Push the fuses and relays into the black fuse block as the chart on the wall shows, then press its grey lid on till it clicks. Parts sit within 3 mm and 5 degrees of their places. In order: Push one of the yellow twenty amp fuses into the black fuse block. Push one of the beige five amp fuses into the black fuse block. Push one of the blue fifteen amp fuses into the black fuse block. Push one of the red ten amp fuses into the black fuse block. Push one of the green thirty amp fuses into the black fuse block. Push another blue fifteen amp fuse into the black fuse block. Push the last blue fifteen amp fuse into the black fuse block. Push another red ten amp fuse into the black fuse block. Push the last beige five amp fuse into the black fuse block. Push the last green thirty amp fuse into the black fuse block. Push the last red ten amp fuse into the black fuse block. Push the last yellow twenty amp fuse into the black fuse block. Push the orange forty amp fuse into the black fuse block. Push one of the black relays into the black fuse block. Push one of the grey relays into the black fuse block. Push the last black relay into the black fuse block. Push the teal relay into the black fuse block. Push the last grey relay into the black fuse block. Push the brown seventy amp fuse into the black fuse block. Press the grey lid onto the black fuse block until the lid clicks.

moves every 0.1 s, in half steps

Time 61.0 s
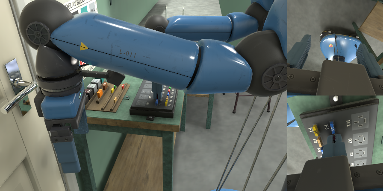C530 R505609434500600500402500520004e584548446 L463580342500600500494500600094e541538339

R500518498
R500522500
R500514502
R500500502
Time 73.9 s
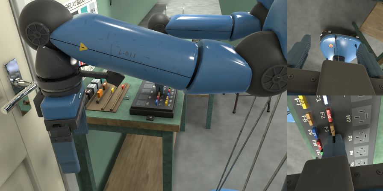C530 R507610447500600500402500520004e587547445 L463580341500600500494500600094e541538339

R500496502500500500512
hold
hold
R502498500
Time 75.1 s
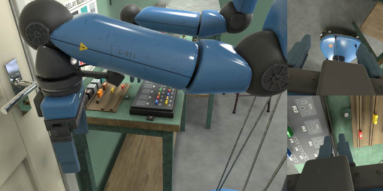C530 R483605460501600499402501520016e565547447 L463580342500600500494500600094e541538339

R424518542
R443536530
R465544518
R485540508
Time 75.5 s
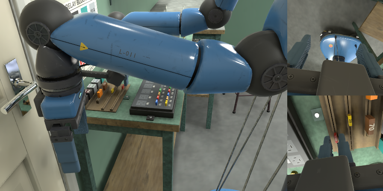C530 R472613466501600499402501520016e550544450 L463580342500600500494500600094e541538339

R498528500
R502512500
hold
hold
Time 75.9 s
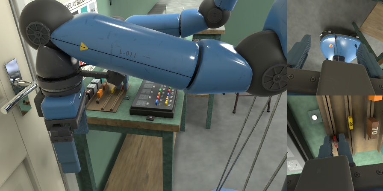C530 R472615466500600500402500520016e550544450 L463580341500600500494500600094e541538339

hold
R500500500500500500484
hold
hold
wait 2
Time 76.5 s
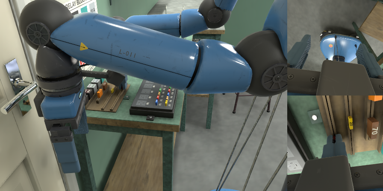C530 R472616466500600500402500520004e550544450 L463580342500600500494500600094e541538339

hold
hold
hold
R500488500
R500470500
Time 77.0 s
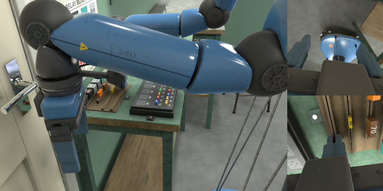C530 R472614466500600500402500520004e550544450 L463580342500600500494500600094e541538339

R517460494
R547460483
R574472475
R585486470
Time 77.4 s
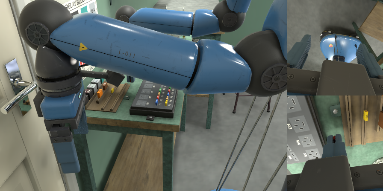C530 R483606462500600500402500520004e560546448 L463580342500600500494500600094e541538339

R589496469
R589500469
R584502472
R571504477
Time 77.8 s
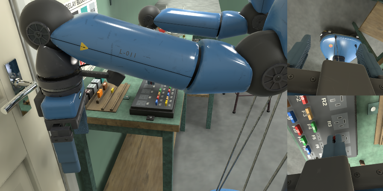C530 R502606456500600500402500520004e579548445 L463580341500600500494500600094e541538339

R553508482
R536510488500500500500
R521510493
hold
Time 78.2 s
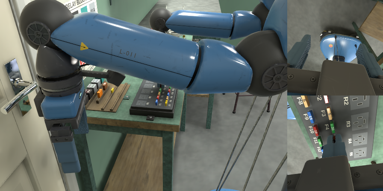C530 R509608453500600500402500520004e588547443 L463580341500600500494500600094e541538339

hold
hold
R500506500
R500512500
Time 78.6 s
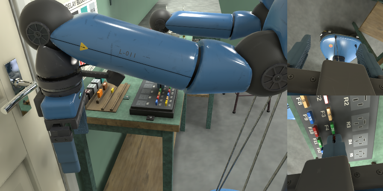C530 R509609453500600500402500520004e588547443 L463580342500600500494500600094e541538339

R500518500
R500522500
R500514500
R500500500
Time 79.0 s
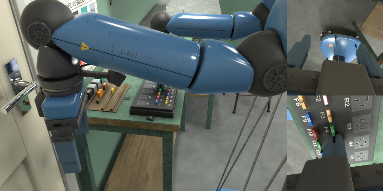C530 R509611453499600500402499520004e588547443 L463580341500600500494500600094e541538339

R500496500
hold
hold
hold
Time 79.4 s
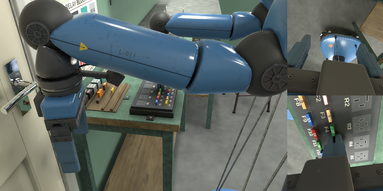C530 R509611453500600500402500520004e588547444 L463580342500600500494500600094e541538339

R500496500500500500512
hold
hold
hold
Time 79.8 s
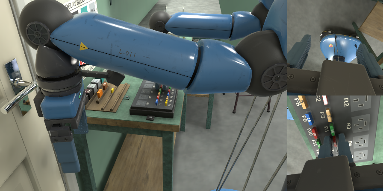C530 R509610453500600500402500520016e588547444 L463580342500600500494500600094e541538339

R500490500
R500470500
R478464503
R443474509
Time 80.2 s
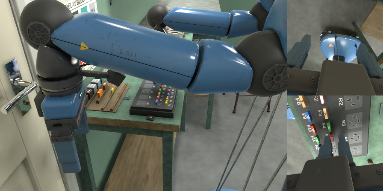C530 R505605454500600500402500520016e586548444 L463580341500600500494500600094e541538339

R414486512
R404494512
R402498512
R404500512
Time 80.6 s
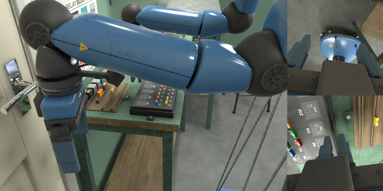C530 R484604457501600500402501520016e566547446 L463580342500600500494500600094e541538339

R407504513
R409512513
R422526510
R444542507
